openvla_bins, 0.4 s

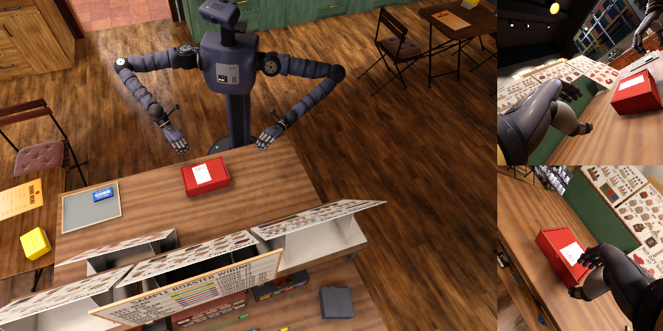R -352 -99 1547, 12 68 72, 70 45 -55, 54, tips 15 13 125, 21 81 125, 4 81 125, -13 82 122, -27 84 109. L 64 -99 1510, -49 82 30, 49 -2 87, 60, tips 15 -9 125, 21 -84 126, 4 -84 126, -12 -85 122, -28 -87 109. Base. Camera 1382, -1 -57 -82

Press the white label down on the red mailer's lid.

118 112 133 122 153 143 142 128 128 128 128 128 128 128 128 128 128 128 128 128 128 128 128 128 128 128 128 128 158 128 128 128 128 128 128 128 128 128 128 128 128 128 128 128 128 128 128
